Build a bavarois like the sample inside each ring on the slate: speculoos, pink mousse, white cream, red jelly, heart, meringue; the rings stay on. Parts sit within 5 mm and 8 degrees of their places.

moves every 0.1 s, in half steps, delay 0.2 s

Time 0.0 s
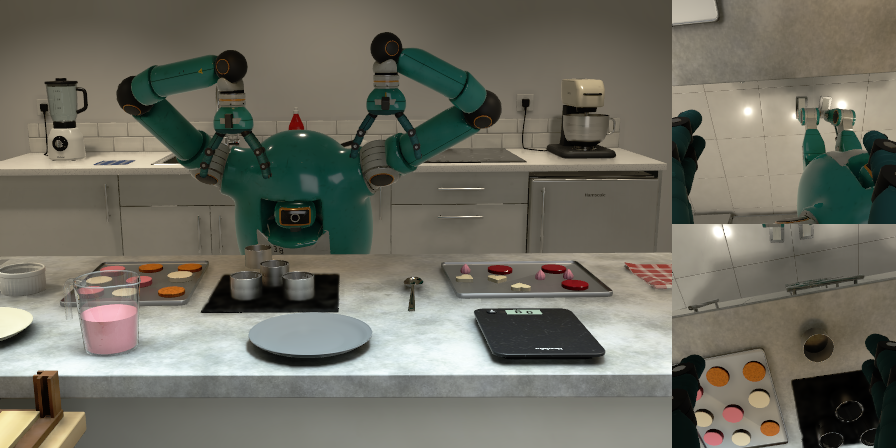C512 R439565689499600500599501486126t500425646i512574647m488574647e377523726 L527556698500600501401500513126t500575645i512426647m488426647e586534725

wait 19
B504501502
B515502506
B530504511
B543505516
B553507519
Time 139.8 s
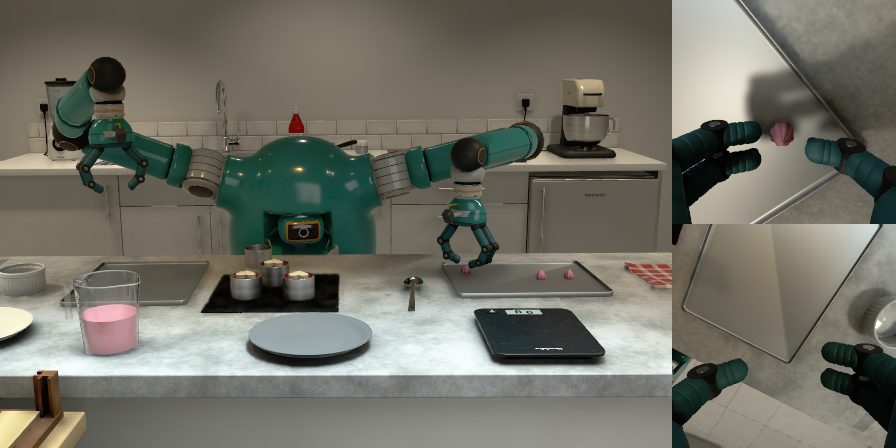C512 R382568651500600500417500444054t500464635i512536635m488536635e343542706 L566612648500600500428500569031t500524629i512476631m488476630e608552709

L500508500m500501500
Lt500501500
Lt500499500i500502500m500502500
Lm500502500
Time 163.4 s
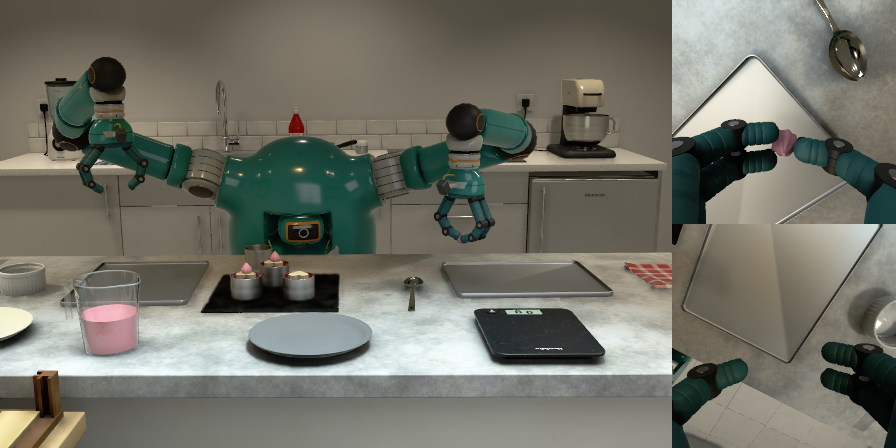C512 R382568651500600500417500444054t500464635i512536635m488536635e343543706 L557592623500600500428500569011t500516629i512488631m488488631e597548685

L392500478500494503500e439486440
L392500478501496502500
L392500478500496500500
L392500478498494501500
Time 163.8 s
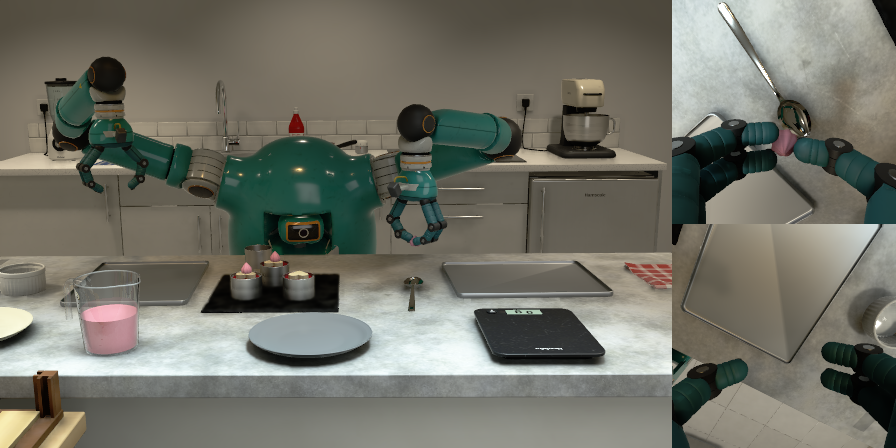C512 R382568651500600500417500444054t500464635i512536635m488536635e343542706 L533592619500600500425500567011t500516629i512488631m488488631e585546671

L392500478
L393500479500496500500e411492457
L393502479500494500500e409492464
L395506478e407498468
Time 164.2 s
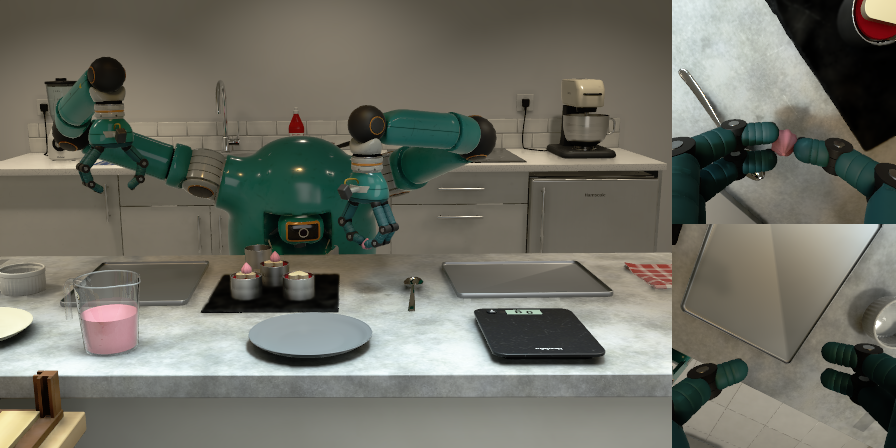C512 R382568651500600500417500444054t500464635i512536635m488536635e343542706 L509592614500600500423500564011t500516629i512488631m488488631e568545659

L402514478498496501500e410504472
L423528483498494501500
L446538489
L474538494501496502500
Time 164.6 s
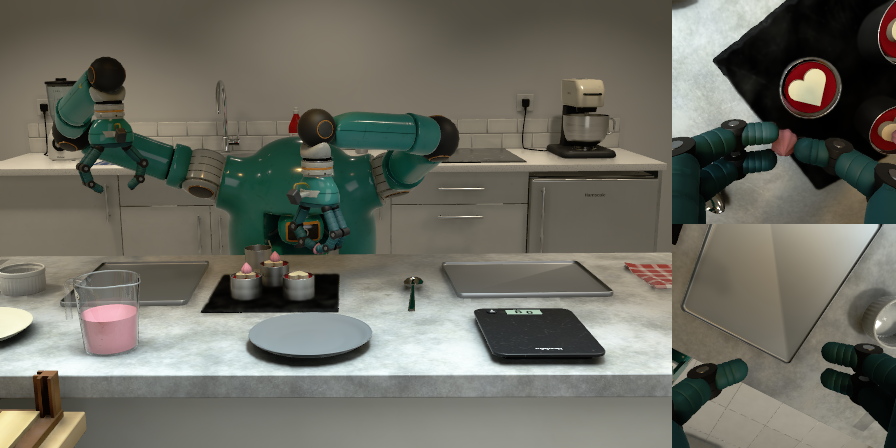C512 R381568651500600500417500444054t500464635i512536635m488536635e343543706 L487593609501600500421500561011t500516629i512488631m488488631e547544652

L492530499
L500516500498498501500
hold
L500500500
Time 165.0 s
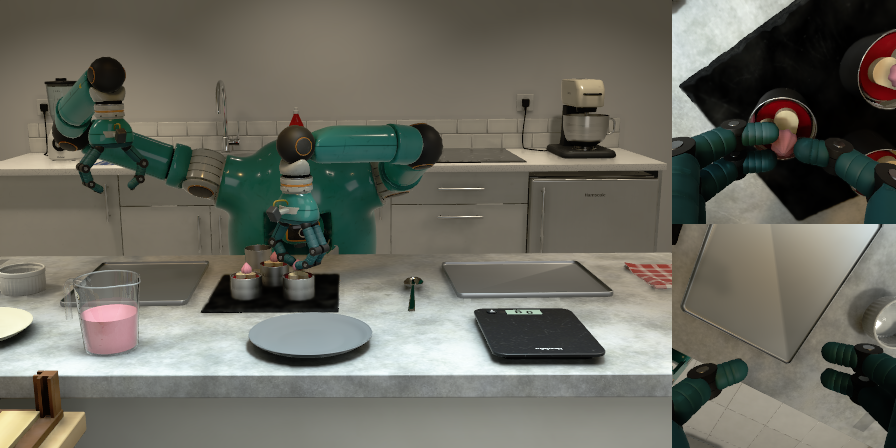C512 R382568651500600500417500444054t500464635i512536635m488536635e343542706 L479601608500600501419500559011t500516629i512488631m488488631e541548649

hold
hold
L502500499
L502500496
hold
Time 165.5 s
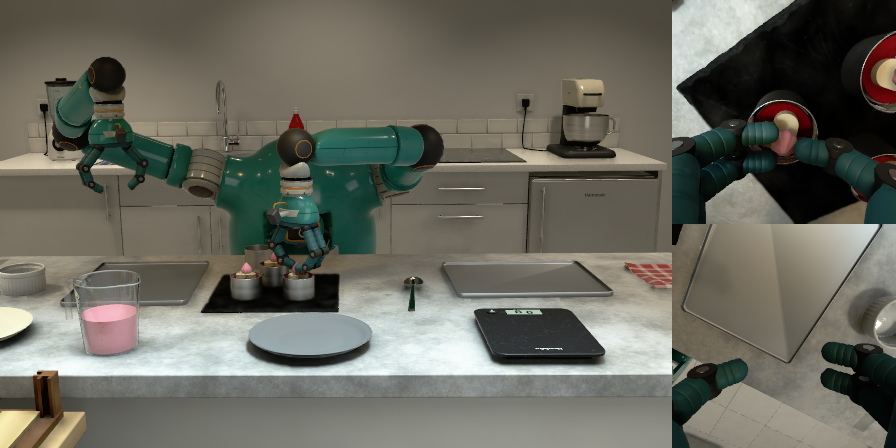C512 R382568651500600500417500444054t500464635i512536635m488536635e343542706 L479602608500600500419500558011t500516629i512488631m488488631e541548649

hold
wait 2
L500502500t500501500i500501500m500501500
Lt500502500i500498500m500498500
L500500500t500503500i500497500m500497500
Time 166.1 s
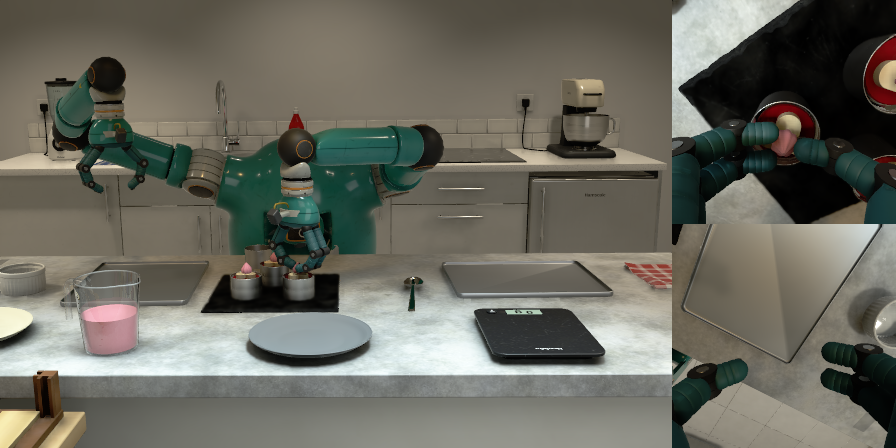C512 R382568651500600500417500444054t500464635i512536635m488536635e343542706 L479602607500600500419500558011t500516629i512488631m488488631e541548649

L500496500t500504500i500494500m500494500
L500492500t500504500i500493500m500493500
L500480500m500495500
L501466502
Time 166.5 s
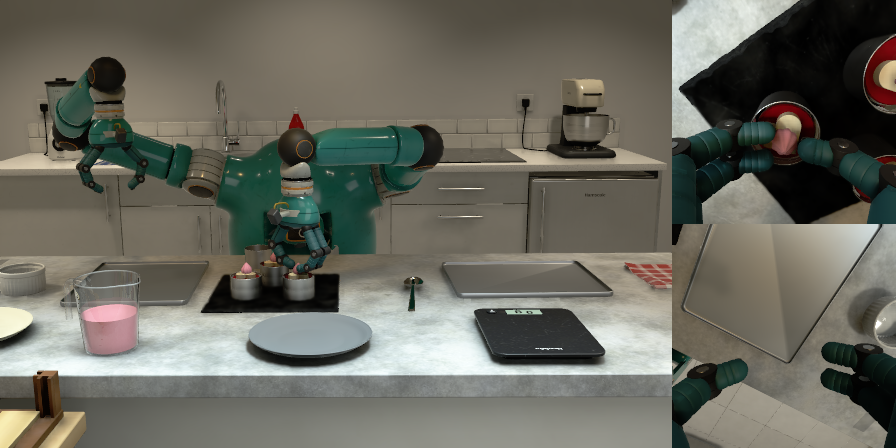C512 R382568651500600500417500444054t500464635i512536635m488536635e343542706 L479601607500600500419500558018t500519629i512484631m488484631e541548649

L505442504
L517426507
L538424520
L559432529
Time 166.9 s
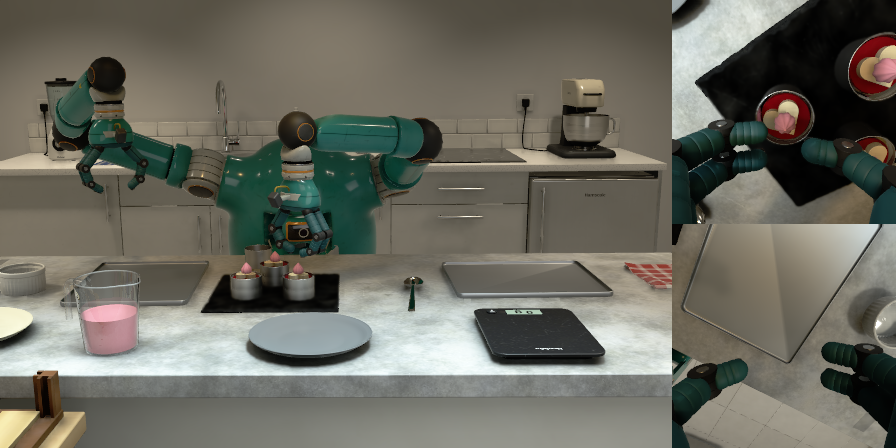C512 R381568651500600500417500444054t500464635i512536635m488536635e343542706 L481589608500600500419500559024t500522629i512480631m488480631e541543651

L574448536
L585466541e583480535
L589478543
L587486544
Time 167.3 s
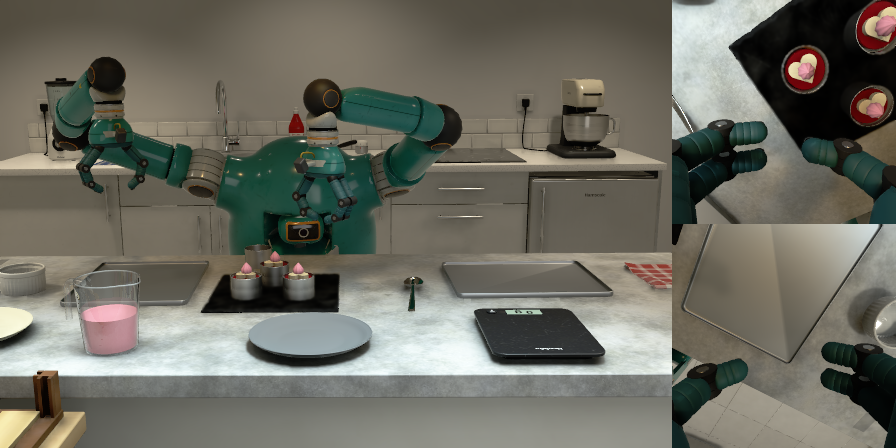C512 R382568651500600500417500444054t500464635i512536635m488536635e343543706 L496578615500600499419500559024t500522629i512480631m488480631e556537657

L583494542
L579498540
L567500534
L554500526
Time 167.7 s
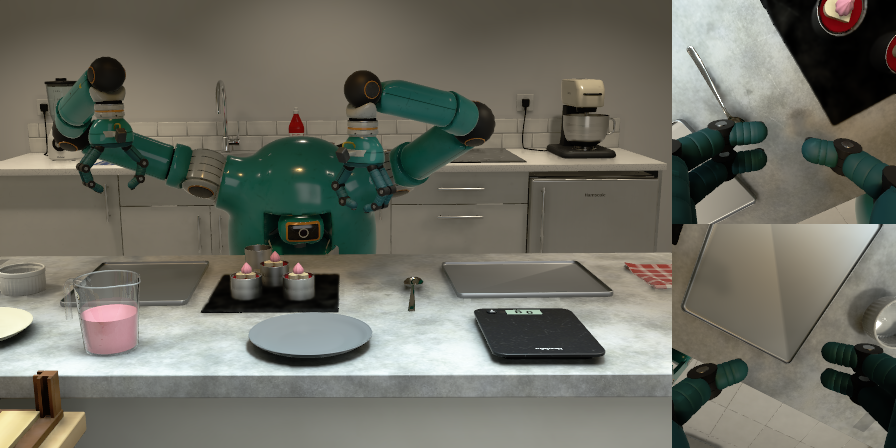C512 R382568651500600500417500444054t500464635i512536635m488536635e343543706 L512576624499600499419500559024t500522629i512480631m488480631e570538664

L537500518
L524500513
L512500506
hold
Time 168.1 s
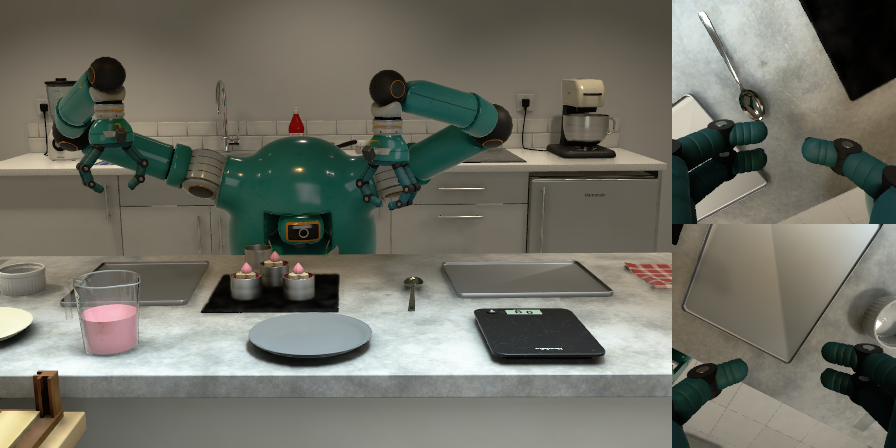C512 R382568651500600500417500444054t500464635i512536635m488536635e343543706 L523576629499600500419500559024t500522629i512480631m488480631e581539671

hold
hold
hold
hold
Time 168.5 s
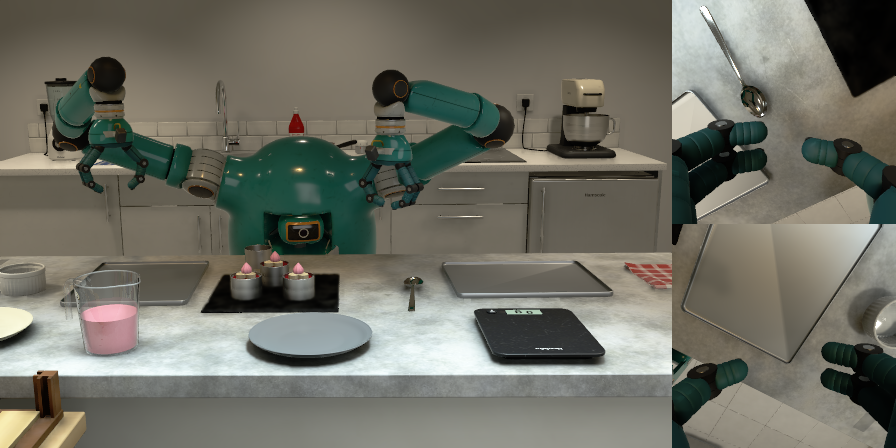C512 R382568651500600500417500444054t500464635i512536635m488536635e343543706 L524576629500600500419500559024t500522629i512480631m488480631e582539672

hold
hold
hold
hold
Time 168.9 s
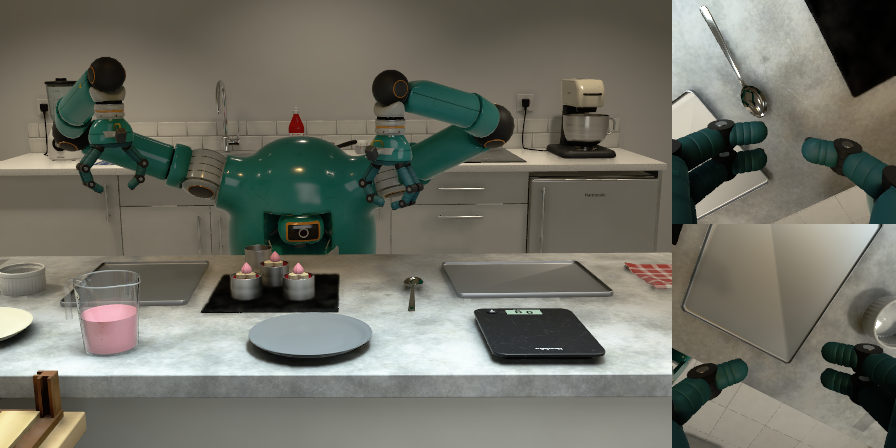C512 R382568651500600500417500444054t500464635i512536635m488536635e343543706 L524576629500600500419500559024t500522629i512480631m488480631e582539672

done
